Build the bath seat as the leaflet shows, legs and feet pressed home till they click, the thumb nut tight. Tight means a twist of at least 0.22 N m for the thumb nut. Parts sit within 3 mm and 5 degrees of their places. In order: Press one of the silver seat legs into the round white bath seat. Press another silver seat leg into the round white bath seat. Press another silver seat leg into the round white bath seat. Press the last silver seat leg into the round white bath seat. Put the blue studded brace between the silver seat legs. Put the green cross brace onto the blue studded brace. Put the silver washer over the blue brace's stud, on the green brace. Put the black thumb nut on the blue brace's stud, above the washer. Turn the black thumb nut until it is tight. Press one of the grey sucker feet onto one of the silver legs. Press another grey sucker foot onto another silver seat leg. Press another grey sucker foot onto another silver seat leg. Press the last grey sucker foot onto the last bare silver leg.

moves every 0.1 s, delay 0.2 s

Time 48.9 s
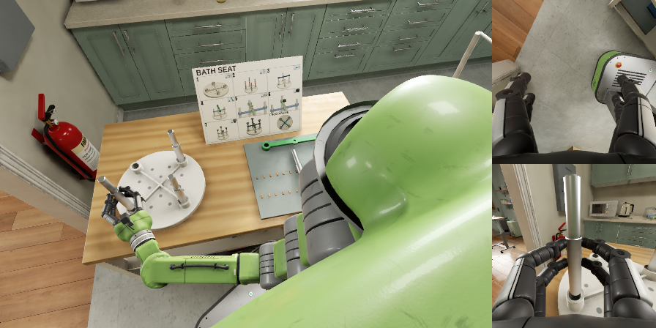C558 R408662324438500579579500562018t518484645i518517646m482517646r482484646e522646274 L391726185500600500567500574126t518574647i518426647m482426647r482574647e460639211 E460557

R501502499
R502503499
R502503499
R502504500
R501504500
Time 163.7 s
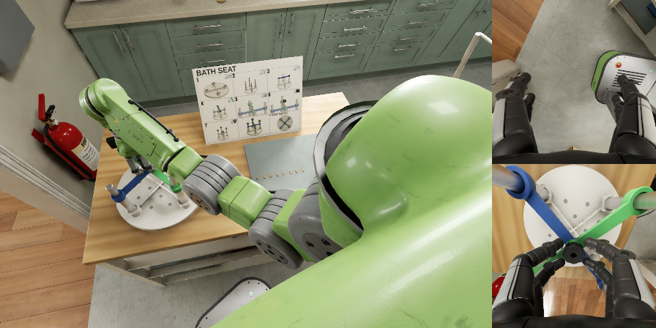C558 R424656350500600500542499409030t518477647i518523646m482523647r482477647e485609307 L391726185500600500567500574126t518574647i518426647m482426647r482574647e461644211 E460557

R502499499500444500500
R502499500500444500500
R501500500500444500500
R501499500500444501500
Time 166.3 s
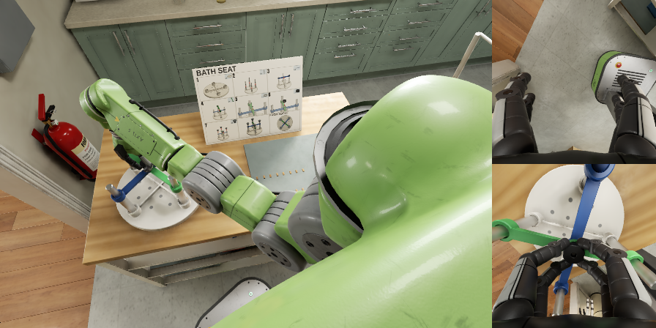C558 R424656350500600500592500460009t519487645i518512646m482511646r482489646e486606306 L391726185500600500567500574126t518574647i518426647m482426647r482574647e461645211 E460557

R501499500500557500500
R502499500500556500500
R502499499499556500500
R501499500499557500500
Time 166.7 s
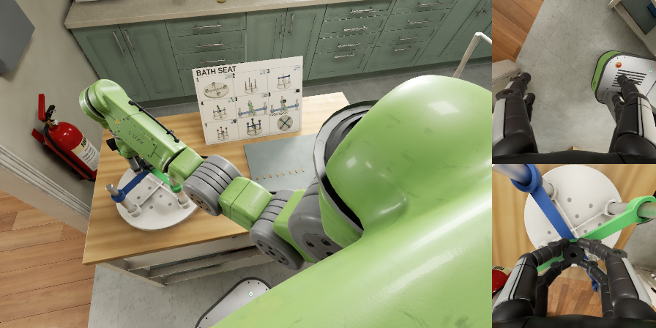C558 R424656350500600500534500406009t519487645i518512646m482511646r482489646e486609306 L391726185500600500567500574126t518574647i518426647m482426647r482574647e461645211 E460557

R501499500500557500500
R501499500500556500500
R502499499500556500500
R502499499500557500500
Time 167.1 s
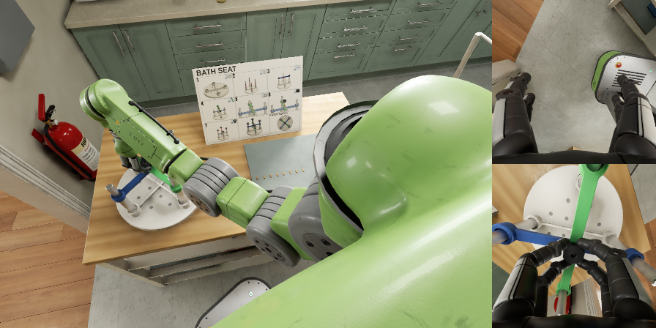C558 R424656350500600500446500416009t519487645i518512646m482511646r482488646e485613307 L391726185500600500567500574126t518574647i518426647m482426647r482574647e461645211 E460557

R501499499500557500500
R501499499499556500500
R501499499499556500500
R502499499500556500500
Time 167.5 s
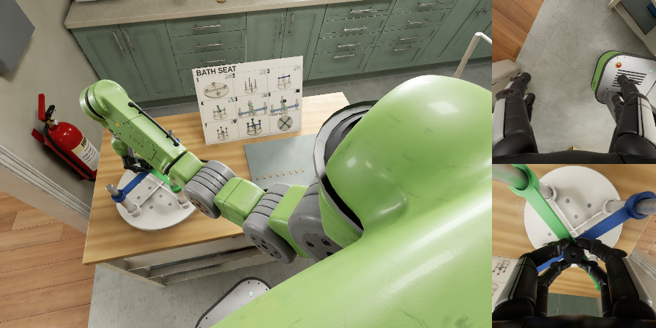C558 R424656350500600500402500481009t519487645i518512646m482511646r482488646e484616307 L391726185500600500567500574126t518574647i518426647m482426647r482574647e461645211 E460557

R502499499500556500500
R501499499500555500500
R501499499500543500500
R501499499500529500500
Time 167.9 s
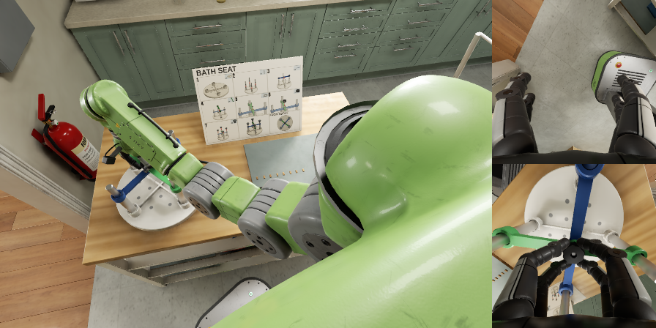C558 R424656350500600500418500558009t519487645i518512646m482511646r482488646e484618308 L391726185500600500567500574126t518574647i518426647m482426647r482574647e461645211 E460557

R501499499500521500500
R501499499500519500500
R501499499500518500500
R501499499500518501500
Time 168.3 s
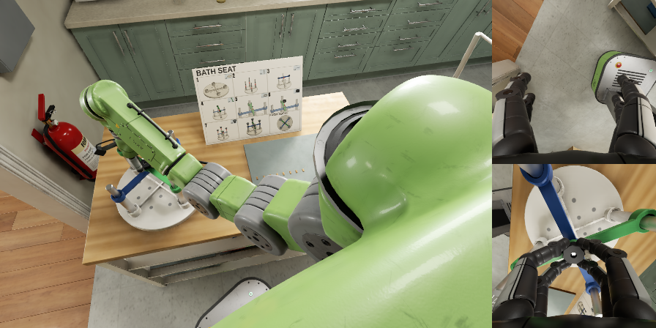C558 R424656350500600500447500585009t519487645i518512646m482511646r482488646e483619308 L391726185500600500567500574126t518574647i518426647m482426647r482574647e461645211 E460557

R501499499500518501500
R501498499500519500500
R501499499500519500500
R501499499500518500500
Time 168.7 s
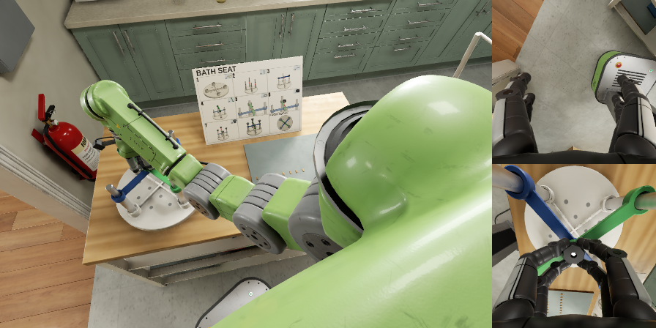C558 R424656350500600500471500596009t519487645i518512646m482511646r482488646e483620308 L391726185500600500567500574126t518574647i518426647m482426647r482574647e461645211 E460557

R501499499500518500500
R501499499500518500500
R501498499500512500500
hold
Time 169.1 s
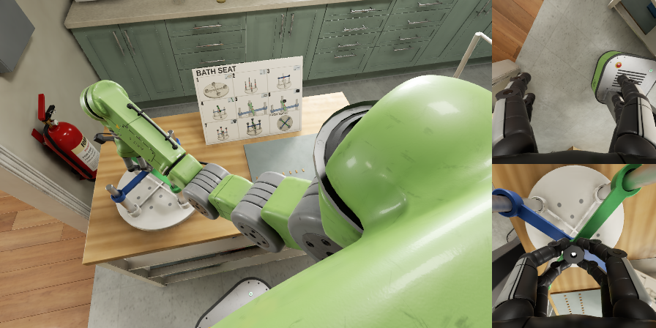C558 R424656350500600500498500600009t519487645i518512646m482511646r482488646e483620308 L391726185500600500567500574126t518574647i518426647m482426647r482574647e461645211 E460557

hold
Rm500488495
Rt500503499i500493497m500493497r500507497
Rt500496500i500503499m500503499r500497499
Rt500491501i500510501m500510501r500490501
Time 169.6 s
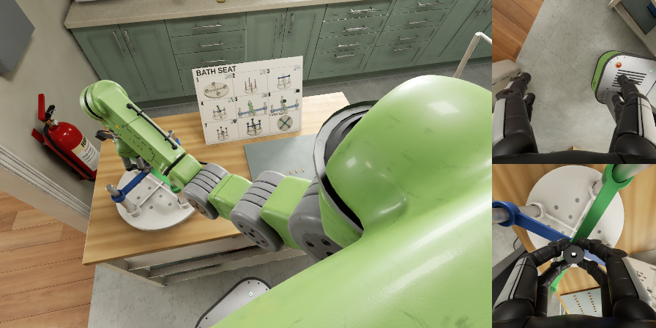C558 R424656350500600500508500600009t519487645i518512646m482511646r482488646e483620308 L391726185500600500567500574126t518574647i518426647m482426647r482574647e461645211 E460557

Rt499491501i500511501m500511501r500489501
Ri500510501m500511501r500490501
Rm500506500r500495500
R502500500i500501500m500502500r500499500
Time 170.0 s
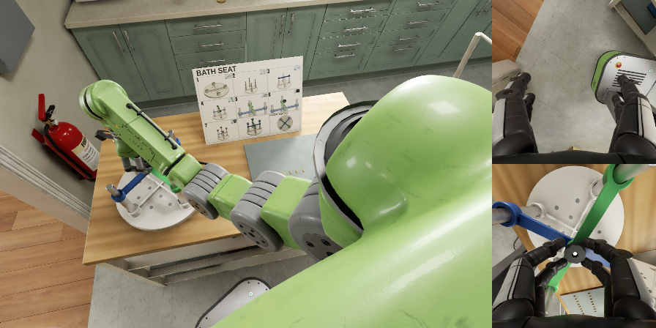C558 R424655350500600500508500600027t518478646i518521646m482520647r482479647e483620308 L391726185500600500567500574126t518574647i518426647m482426647r482574647e461645211 E460557

R502500500500498500500m500499500
R502499500500480501500
R502499499500458501500i500499500
R502499499500446500500
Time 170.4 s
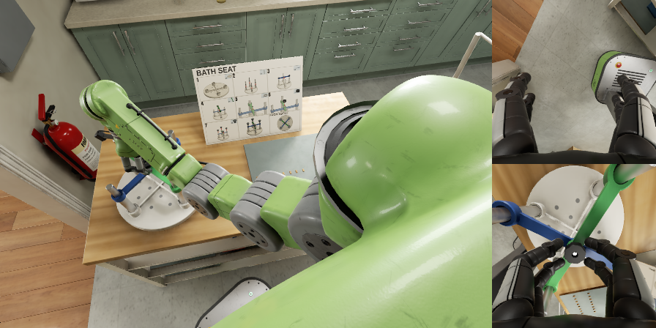C558 R424656350500600500504500600031t518477647i518524647m482524647r482477647e483620308 L391726185500600500567500574126t518574647i518426647m482426647r482574647e461645211 E460557

R501499500500444500500
R501499500500444500500
R502499500500444500500
R502500499500444500500
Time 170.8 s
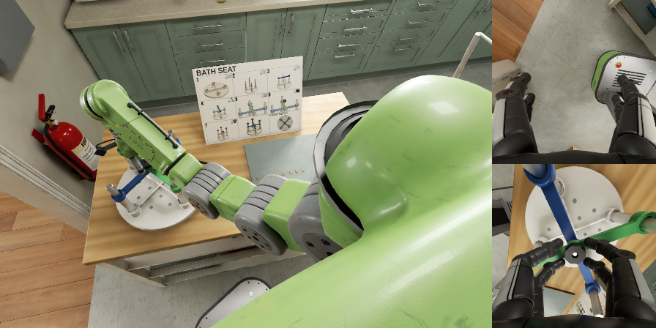C558 R424656350500600500435500576031t518477647i518523646m482523647r482477647e483619308 L391726185500600500567500574126t518574647i518426647m482426647r482574647e461645212 E460557

R501499500500443501500
R501499499500443501500
R502499500500444500500
R502500499501444500500e502490498 Le500501500
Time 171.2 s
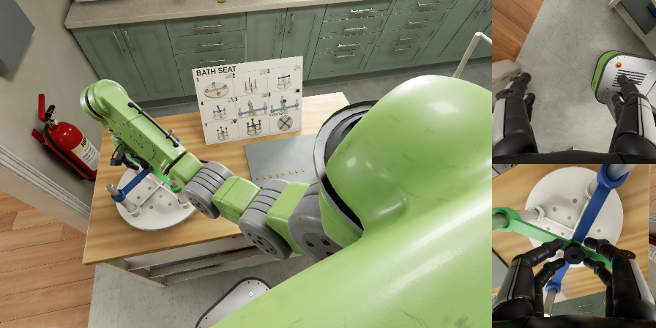C558 R424655350500600500400500504031t518477647i518523646m482523647r482477647e484617308 L391726185500600500567500574126t518574647i518426647m482426647r482574647e461645211 E460557

R501499500500444500500
R501499499500443500500
R501499500500444500500
R501500500500444501500
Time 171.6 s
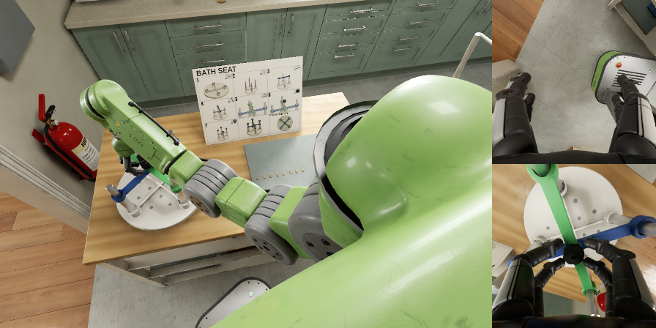C558 R424656350500600500428500430031t518477647i518523646m482523647r482477647e485614307 L391726185500600500567500574126t518574647i518426647m482426647r482574647e461645212 E460557

R502499500500444501500
R502499500501443500500
R501499499501443500500
R501499499500444500500
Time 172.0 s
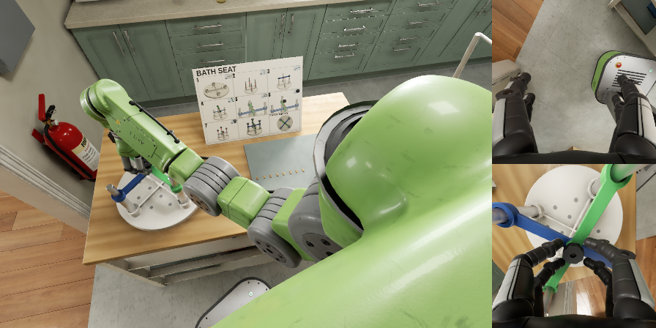C558 R424656350500600500511500401031t518477647i518523646m482523647r482477647e485610306 L391726185500600500567500574126t518574647i518426647m482426647r482574647e461645211 E460557

R501499500500444500500
R502499500500444501500
R502500499500443501500
R502499500500444500500
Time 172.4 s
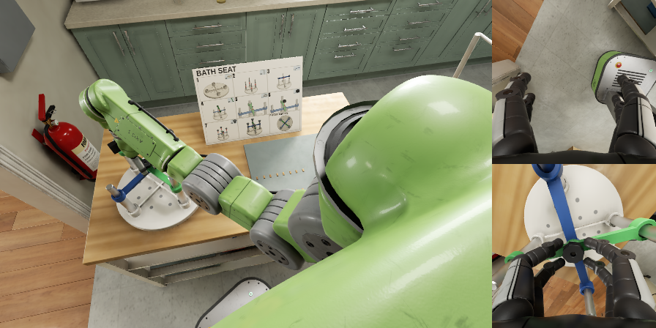C558 R424656350500600500573500432031t518477647i518523646m482523647r482477647e486608306 L391726185500600500567500574126t518574647i518426647m482426647r482574647e461645212 E460557

R501499500500444500500
R501499500500443501500
R501499500500443501500t500502500i500498500m500498500r500502500
R502499499501444500500t500508500i500492500m500492500r500508500
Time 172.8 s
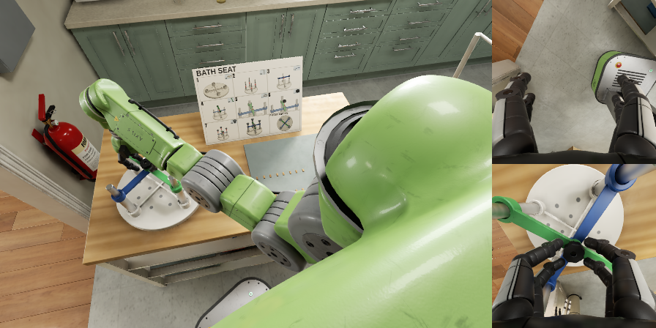C558 R424656350500600500600500507031t518477647i518523646m482523647r482477647e486604306 L391726185500600500567500574126t518574647i518426647m482426647r482574647e461645212 E460557

R502499499501446500500t500512500i500488500m500488500r500512500
R501500499500464500500t500503499i500495499m500494499r500506499
R501499500t500507497i500488495m500488495r500512495
R501499500500497501500t500511494i500481491m500483491r500517491
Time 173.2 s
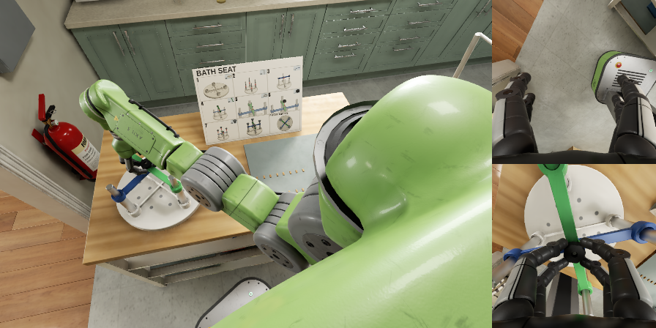C558 R424656350500600500566500575015t518485647i518516647m482515647r482485647e487601305 L391726185500600500567500574126t518574647i518426647m482426647r482574647e461645212 E460557

Rt500509496i500486494m500488495r500512495
R501498500500500500500t500509497i500487495r500511496
hold
hold
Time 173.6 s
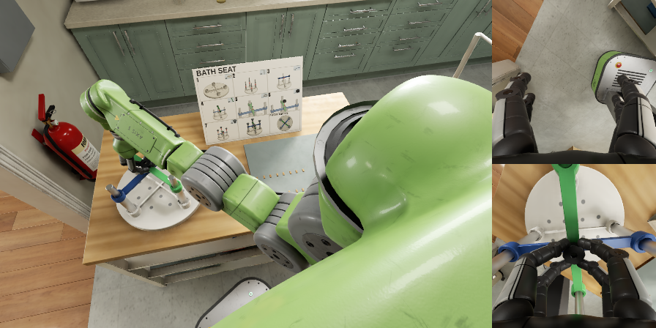C558 R424656350500600500562500579010t518487645i518513645m482511645r482488645e487600305 L391726185500600500567500574126t518574647i518426647m482426647r482574647e461645211 E460557

Ri500486495m500489496r500512496
hold
R502500499
R502501499500503500500t500510496m500488495r500512495
R501500500500520500500
R501500500500541500500
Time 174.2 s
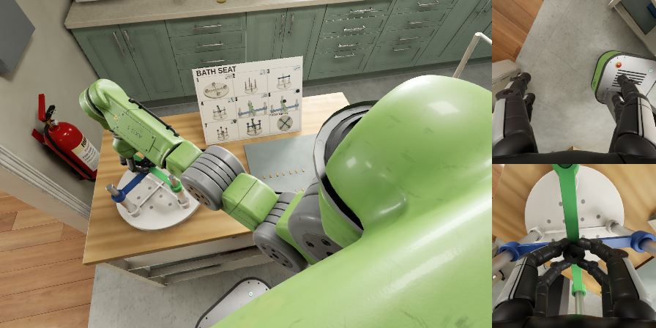C558 R424656350500600500562500578010t519487646i518513646m482511645r482489645e487600305 L391726185500600500567500574126t518574647i518426647m482426647r482574647e461645211 E460557

R501500500500553500500i500484493m500487495r500514494
R501500499500555500500t499511495i500482492m500484493r500516493
R502500499500555500500t499513495i500480491m500482493r500518492
R502499499500555500500t499514494i500479490m500482492r500519491
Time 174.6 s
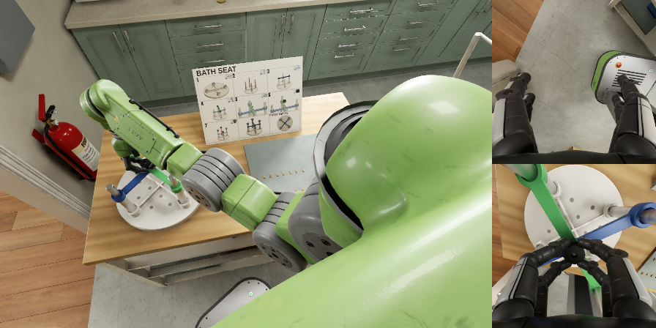C558 R424656350500600500591500541009t519488645i518513646m482511645r482489645e486603306 L391726185500600500567500574126t518574647i518426647m482426647r482574647e461645212 E460557

R501499500500556500500m500482492
R501499500500556500500
R501499500500555500500
R501499499500555500500
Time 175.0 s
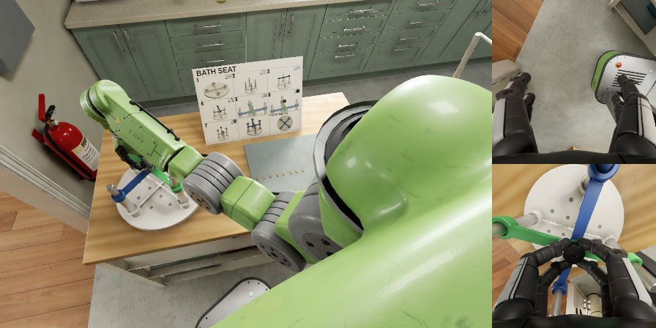C558 R424656350500600500593500463008t519488645i518512645m482511645r482489645e486607306 L391726185500600500567500574126t518574647i518426647m482426647r482574647e461645211 E460557

R501499499500555500500
R502499500500556500500
R502499500500556500500
R501499499500556500500
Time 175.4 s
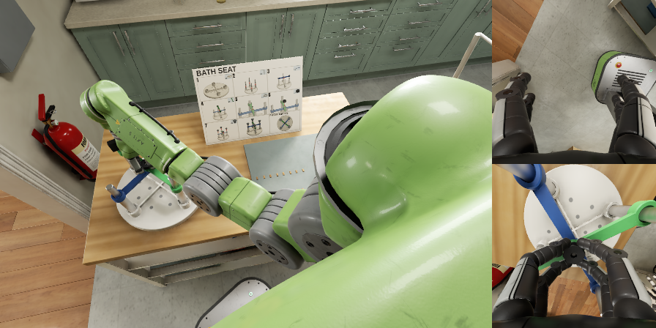C558 R424656350500600500539500408008t519488645i518512645m482511645r482489645e486610306 L391726185500600500567500574126t518574647i518426647m482426647r482574647e461645211 E460557

R501499499500555500500
R501499499499555500500
R502499500499555500500
R501499500500555500500
